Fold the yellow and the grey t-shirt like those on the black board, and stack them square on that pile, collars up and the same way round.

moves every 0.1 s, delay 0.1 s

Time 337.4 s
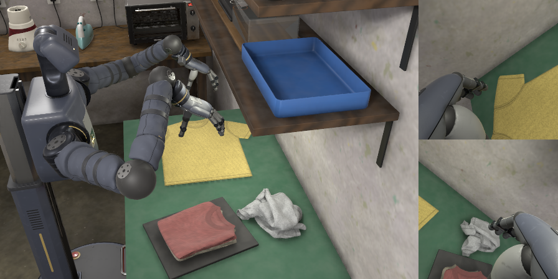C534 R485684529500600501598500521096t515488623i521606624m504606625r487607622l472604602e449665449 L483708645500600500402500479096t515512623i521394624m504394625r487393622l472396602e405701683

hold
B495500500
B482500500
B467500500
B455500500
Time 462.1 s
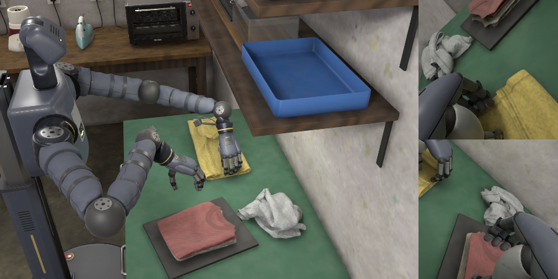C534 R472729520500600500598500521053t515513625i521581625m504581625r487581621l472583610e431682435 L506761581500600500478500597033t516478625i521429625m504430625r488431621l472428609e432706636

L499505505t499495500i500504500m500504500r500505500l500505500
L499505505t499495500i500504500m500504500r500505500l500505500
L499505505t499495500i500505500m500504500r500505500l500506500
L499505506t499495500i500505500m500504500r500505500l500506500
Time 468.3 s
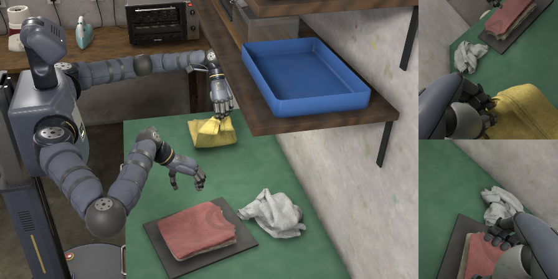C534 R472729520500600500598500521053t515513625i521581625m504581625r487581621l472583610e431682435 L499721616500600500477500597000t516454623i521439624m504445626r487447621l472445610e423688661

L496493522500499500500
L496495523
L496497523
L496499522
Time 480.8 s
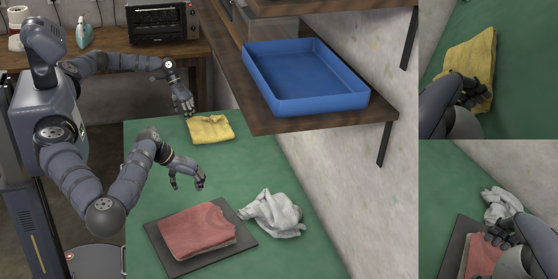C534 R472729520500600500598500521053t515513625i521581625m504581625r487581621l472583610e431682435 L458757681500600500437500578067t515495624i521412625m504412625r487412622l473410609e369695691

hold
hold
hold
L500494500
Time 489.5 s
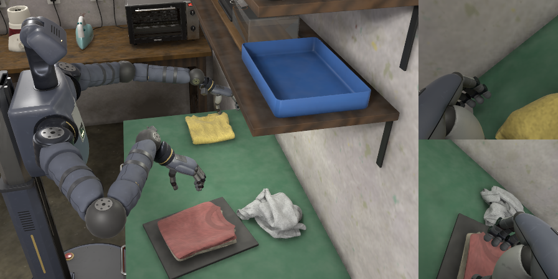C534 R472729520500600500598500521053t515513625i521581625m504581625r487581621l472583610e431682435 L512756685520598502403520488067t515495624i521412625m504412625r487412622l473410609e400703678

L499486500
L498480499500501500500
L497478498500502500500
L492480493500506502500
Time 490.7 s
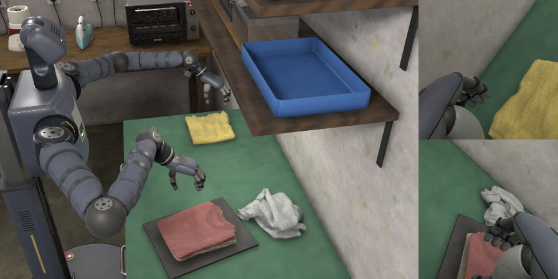C534 R472729520500600500598500521053t515513625i521581625m504581625r487581621l472583610e431682435 L498738672508600498405508530067t515495624i521412625m504412625r487412622l473410609e393695684

L489494490501514504500
L490496492501512503500
L492498493501510503500
L494499495501508502500
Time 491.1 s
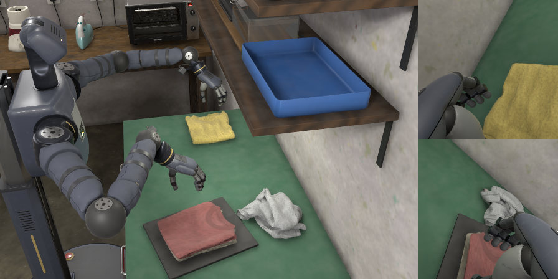C534 R472729520500600500598500521053t515513625i521581625m504581625r487581621l472583610e431682435 L493736668502600499412503548067t515495624i521412625m504412625r487412622l473410609e393694684

L497499497501506502500
L498499499
hold
hold
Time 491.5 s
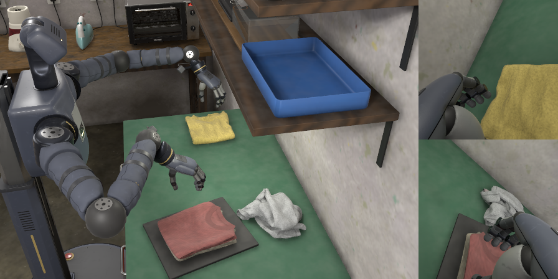C534 R472729520500600500598500521053t515513625i521581625m504581625r487581621l472583610e431682435 L491736667500600500416500554067t515495624i521412625m504412625r487412622l473410609e394693684

hold
L500501498500504500500t500508500i500492500m500491500r500491500l499493497
L499501495500509500500t500515499i500485500m500484500r500484500l500492497
L499502492500513500500l500492497
L499503490500516500500l500493497
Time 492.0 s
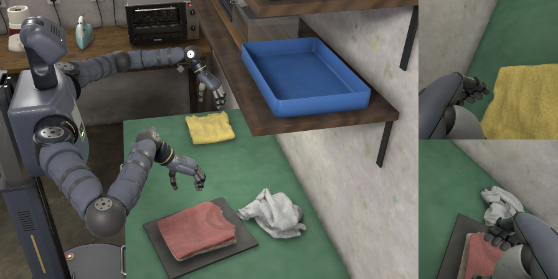C534 R472729520500600500598500521053t515513625i521581625m504581625r487581621l472583610e431682435 L491736666500600500421500562090t515505624i521399626m504401626r487400622l473404607e395694683

L499504490500516500500l499494497
L499505490500516500500
L499506491500515500500e511500493
L499506492500514500500e510500493
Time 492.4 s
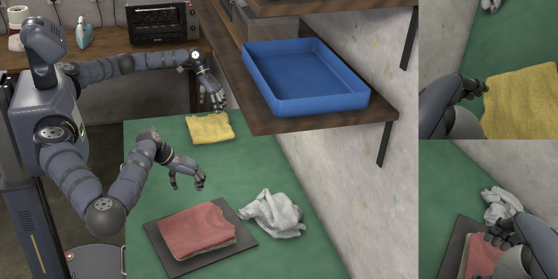C534 R472729520500600500598500521053t515513625i521581625m504581625r487581621l472583610e431682435 L491738661500600500439500579096t515510623i521397625m504397625r487396622l472397603e400695680

L499506493500513500500e509501493
L499507493500512500500
L499508493500511500500
L499508494500510500500
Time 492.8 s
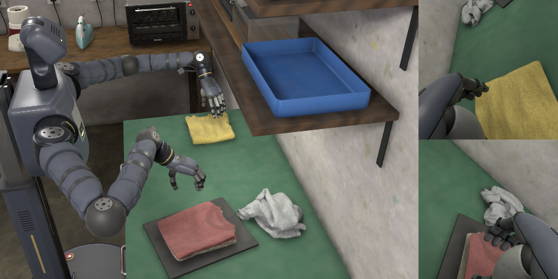C534 R472729520500600500598500521053t515513625i521581625m504581625r487581621l472583610e431682435 L490741658500600500455500589096t515509623i521397625m504397625r487396622l472397603e404696677

L499509495500509500500
L499509495500509500500
L499510496500508500500
L499510497500506500500
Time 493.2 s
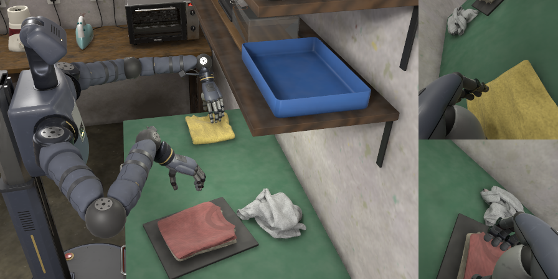C534 R472729520500600500598500521053t515513625i521581625m504581625r487581621l472583610e431682435 L490745656500600500469500595096t515509623i521397625m504397625r487396622l472397603e408697674

L499511498500505500500
L499512498500505500500
L499514498500505500500
L499515498500504500500
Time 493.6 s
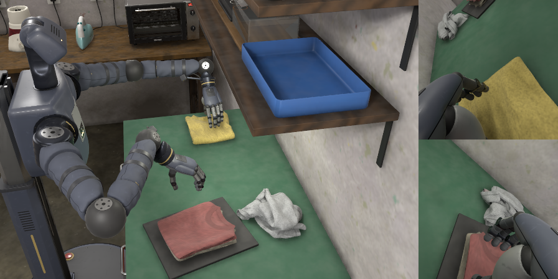C534 R472729520500600500598500521053t515513625i521581625m504581625r487581621l472583610e431682435 L490750655500600500476500597096t515509623i521397625m504397625r487396622l472397603e410699672

L499515499
L500514500
L500513500
L500511500
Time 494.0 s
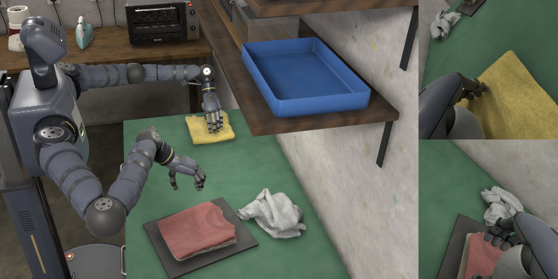C534 R472729520500600500598500521053t515513625i521581625m504581625r487581621l472583610e431682435 L490757655500600500479500598096t515509623i521397625m504397625r487396622l472397603e411702670

L500508500
L500506500
Li500499500
hold
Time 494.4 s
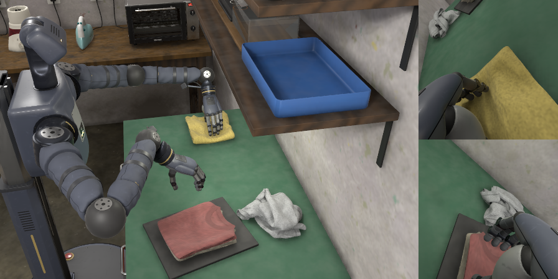C534 R472729520500600500598500521053t515513625i521581625m504581625r487581621l472583610e431682435 L490759654501600499479501598096t515509623i521397625m504396625r487396622l472397603e411703669

hold
L499503498501498501500i500499500
L498502496501495501500
L496502493501492500500m500499500
L495502492501490500500e485502513
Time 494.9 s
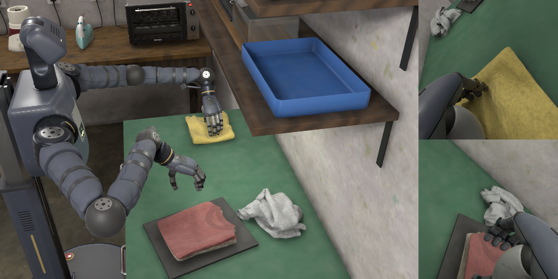C534 R472729520500600500598500521053t515513625i521581625m504581625r487581621l472583610e431682435 L489759654500600499476501597096t515509623i521397625m504397625r487396622l472397603e410704670

R500500500 L495502490500490501500e487500511
L495502489500490501500
L495502490501489501500i500497499m501498500
L495503490501489501500
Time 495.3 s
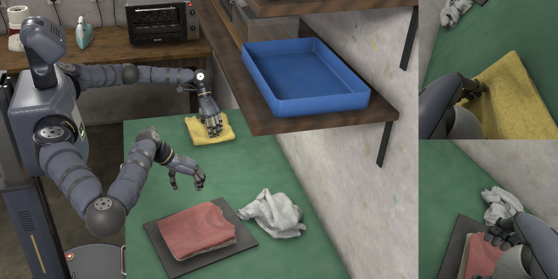C534 R472729520500600500598500521053t515513625i521581625m504581625r487581621l472583610e431682435 L488759650501600499461501592096t515510623i521398625m504397625r487396622l472397603e403704675

L495502490500489500500m501497500r500500499
L495502490500489500500
L494502490500490501500
L494502490500490501500
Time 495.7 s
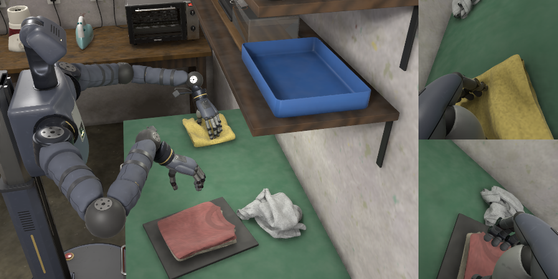C534 R472729520500600500598500521053t515513625i521581625m504581625r487581621l472583610e431682435 L486760646501600499446501584096t514510623i521395625m504396625r487396621l472397603e398705678

L495502490500489501500t501501500r500500501
L495502490500489501500
L495502490500489501500m500498500
L494502490500489501500i500501500
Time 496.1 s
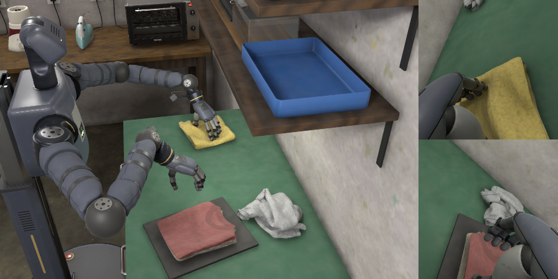C534 R472729520500600500598500521053t515513625i521581625m504581625r487581621l472583610e431682435 L484760642501600499433501575096t514511623i521395625m504396625r487395621l472397603e393705681

L494502490501490500500t502499500
L494502490501490500500i501500500
L494502490500489501500t502499500m500500501
L495502490500489501500e497496503
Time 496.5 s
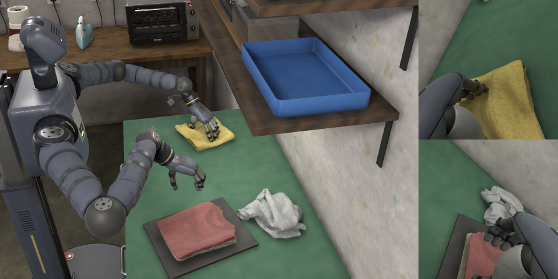C534 R472729520500600500598500521053t515513625i521581625m504581625r487581621l472583610e431682435 L482760638501600500422501563096t515510623i520399626m504395625r487395622l472397603e390704682

L495502490500489501500t501499500
L494502490500490501500t501497500i501497499
L494502490500490501500t501496501m501501500
L494502490500489501500
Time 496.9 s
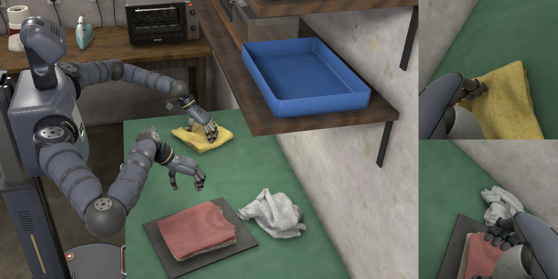C534 R472729520500600500598500521053t515513625i521581625m504581625r487581621l472583610e431682435 L480760634501600500413501549096t515509623i521397625m504395626r487396622l472397603e389703683

L494502490500489501500i501498499m501501499
L495502490500489501500m501502499
L495502490500489501500
L494502490500489501500t502500500
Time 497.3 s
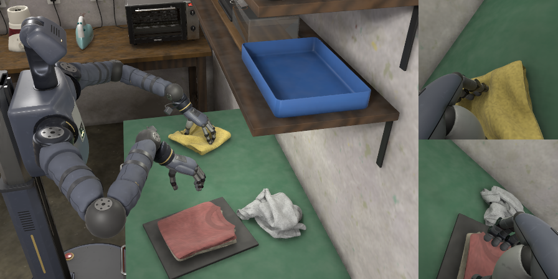C534 R472729520500600500598500521053t515513625i521581625m504581625r487581621l472583610e431682435 L479760631501600500406501534095t515506624i521398625m504395625r487396622l472397603e389704683

L494502491500489501500
L494502491500490501500m500501501
L494502490500490501500i500496498
L495502490500489501500i500495498
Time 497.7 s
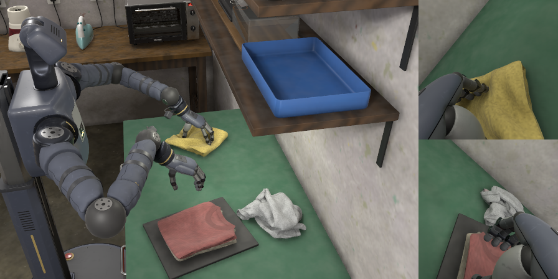C534 R472729520500600500598500521053t515513625i521581625m504581625r487581621l472583610e431682435 L477760627501600500402501519094t516506624i521398625m505396625r487396622l472397603e389707682

L495502490499489501500m500502501
L494502491499489501500i501494497
L494502491500489501500i501494497
L494502490500489501500i501494497m500503500
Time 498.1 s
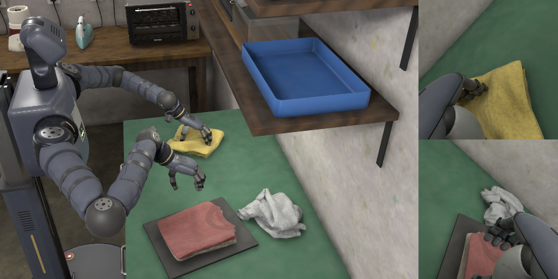C534 R472729520500600500598500521053t515513625i521581625m504581625r487581621l472583610e431682435 L475760623501600499400501502095t516506624i521397625m504395625r487395622l472397603e391710680

L495502490500489501500i501494497
L495502491500489501500m500504500
L495502492500490501500i501495497
L495501493500492501500
